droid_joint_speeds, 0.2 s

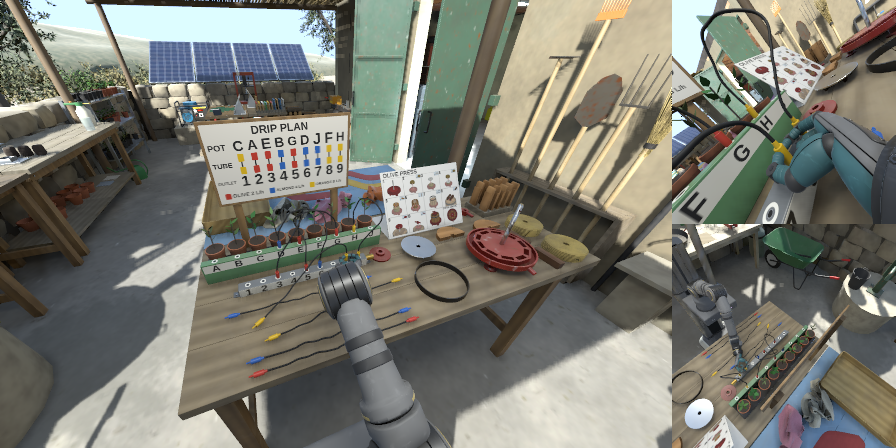R joints -6 56 -17 99 28 -53 88, 658 -138 892, 98 14 -12, 14 -99 -5, 1, tips 17 29 90, 16 48 91, 5 38 53. Torso joints 522. Base. Head -20 34. Camera 22 129 1513, 78 -28 -56, -34 -94 0

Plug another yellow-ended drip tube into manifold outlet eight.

[0.01, 0.08, 0.02, -0.05, 0.00, -0.03, 0.01, 1.00, 0.000, 0.000, 0.000, 0.000, 0.000, 0.000, 0.000, 0.000, 0.000, -0.001, 0.000, 0.000, 0.00, 0.00, 0.00]
